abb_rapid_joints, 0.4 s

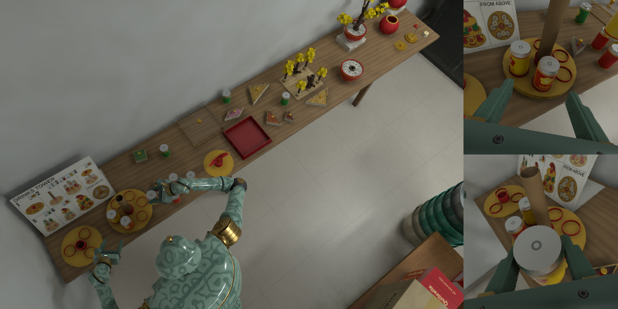R joints 43 52 -34 128 -137 67 -11, 505 -145 229, 55 61 -57, 74 -67 0, 52. L joints 21 26 -10 130 -155 91 -40, 482 133 191, 54 -64 -55, -76 -65 0, 70. Torso joints 285. Base. Camera -122 34 1942, 26 -33 -91, -74 -67 4
T_ROB_R: MoveAbsJ [42.9,52.3,-34.0,127.7,-137.2,67.2,-10.8], vmax, fine, tool0;
T_ROB_R: g_MoveTo 51.8;
T_ROB_L: MoveAbsJ [21.2,26.3,-10.3,130.1,-154.7,90.9,-39.7], vmax, fine, tool0;
T_ROB_L: g_MoveTo 69.7;
Set_torso [285.3];
Set_base [0.0,0.0,0.0];

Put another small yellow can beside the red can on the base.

T_ROB_R: MoveAbsJ [42.7,52.5,-33.7,127.8,-136.9,67.0,-10.8], vmax, fine, tool0;
T_ROB_R: g_MoveTo 43.9;
T_ROB_L: MoveAbsJ [21.3,26.2,-10.5,130.2,-154.9,90.9,-39.5], vmax, fine, tool0;
Set_base [1.1,25.7,0.3];
